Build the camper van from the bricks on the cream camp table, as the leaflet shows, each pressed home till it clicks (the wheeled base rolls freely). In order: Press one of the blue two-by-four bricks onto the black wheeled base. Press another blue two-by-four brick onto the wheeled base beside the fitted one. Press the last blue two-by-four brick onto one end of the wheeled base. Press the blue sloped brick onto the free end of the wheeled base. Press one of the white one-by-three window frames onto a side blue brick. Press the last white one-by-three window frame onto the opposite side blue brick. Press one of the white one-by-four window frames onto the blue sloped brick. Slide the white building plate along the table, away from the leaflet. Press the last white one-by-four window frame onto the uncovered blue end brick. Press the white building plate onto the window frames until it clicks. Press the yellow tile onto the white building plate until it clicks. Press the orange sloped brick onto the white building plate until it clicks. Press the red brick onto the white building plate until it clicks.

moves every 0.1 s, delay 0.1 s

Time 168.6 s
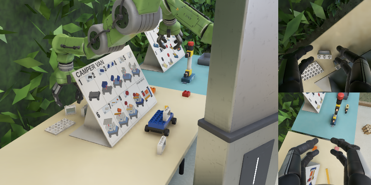C524 R538591601510582556598500482032t518476647i518524647m482524647r482476646e585563515 L425642553497600507591500541063t518539647i518461646m482461647r482539646e476557492

L501508499
L501503499
L501501499
hold
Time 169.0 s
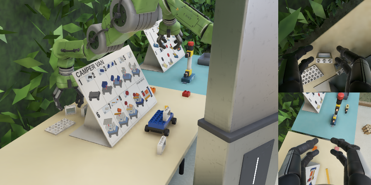C524 R538591601510582556598500482032t518476647i518524647m482524647r482476646e585563515 L425646553497600507591500541063t518539647i518461646m482461647r482539646e475557493

Lt500497500i500503500m500503500r500497500
Lt500491500i500508500m500508500r500492500
Lt500488500i500512500m500512500r500488500
Lt500496499i500506499m500506499r500494499
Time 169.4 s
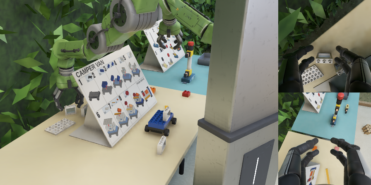C524 R538591601510582556598500482032t518476647i518524647m482524647r482476646e585563515 L425646553497600507591500541056t518536647i518464646m482464647r482536646e475557493

Lt500487496i500519495m500519495r500481495
Lt500480493i500529490m500530489r500470489
Lt500480493i500528490m500533488r500467488
Lt500492498i500512496m500528491r500473491
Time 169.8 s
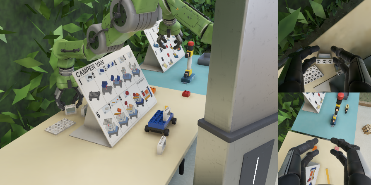C524 R538591601510582556598500482032t518476647i518524647m482524647r482476646e585563515 L425646553497600507591500541018t518519643i518485642m482471646r482529646e475557493

Lt500515506i500479508m500503501r500498501
Lr500497501
Lm500504500r500496501
Lm500506500
